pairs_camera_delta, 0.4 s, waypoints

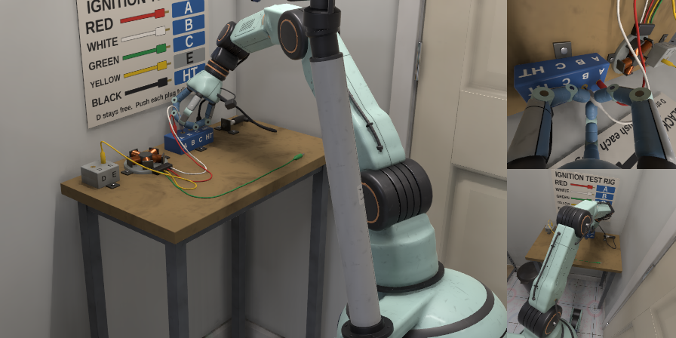R -181 -110 1813, -54 83 11, -74 -42 -53, 9, tips 0 -11 132, 10 7 132, -12 7 132. Base. Camera 1480, 1 -92 -40

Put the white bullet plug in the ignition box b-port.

position x=+1 y=+5 z=+3 rotation rx=+0.8 ry=+0.8 rz=-1.9 grip=-9 thumb thumb_x=+0 thumb_y=+4 thumb_z=-3 index index_x=-8 index_y=-5 index_z=-5 middle middle_x=+8 middle_y=-4 middle_z=-5 | base forward=+0 left=+0 turn_left=+0.0
